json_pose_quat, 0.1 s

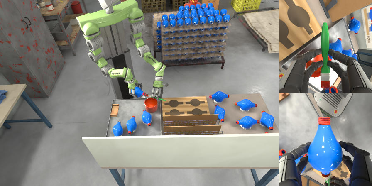R 415 -30 161, 3 23 -97, -52 84 18, 69, tips 18 -43 146, 18 42 146, -18 42 146, -18 -43 146. L 573 79 165, 41 -42 -81, 31 -77 56, 12, tips 18 13 146, 18 -15 146, -18 -11 145, -18 11 145. Base. Camera 1538 -411 1396, -65 23 -73, 45 88 -12
{"right": {"position": [0.415, -0.030, 0.161], "rotation": [0.045, -0.265, 0.957, 0.105], "gripper": 0.069, "thumb": [0.018, -0.043, 0.146], "index": [0.018, 0.042, 0.146], "middle": [-0.018, 0.042, 0.146], "ring": [-0.018, -0.043, 0.146]}, "left": {"position": [0.573, 0.079, 0.165], "rotation": [0.266, 0.926, 0.215, 0.159], "gripper": 0.012, "thumb": [0.018, 0.013, 0.146], "index": [0.018, -0.015, 0.146], "middle": [-0.018, -0.011, 0.145], "ring": [-0.018, 0.011, 0.145]}, "base": [0.000, 0.000, 0.000]}

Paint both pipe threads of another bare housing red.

{"right": {"position": [0.415, -0.030, 0.162], "rotation": [0.045, -0.267, 0.957, 0.105], "gripper": 0.054, "thumb": [0.018, -0.009, 0.138], "index": [0.024, -0.012, 0.125], "middle": [-0.012, -0.011, 0.125], "ring": [-0.012, 0.010, 0.125]}, "left": {"position": [0.579, 0.075, 0.167], "rotation": [0.267, 0.925, 0.217, 0.160], "gripper": 0.000, "thumb": [0.018, -0.020, 0.126], "index": [0.017, 0.030, 0.114], "middle": [-0.019, 0.033, 0.111], "ring": [-0.018, -0.031, 0.115]}}
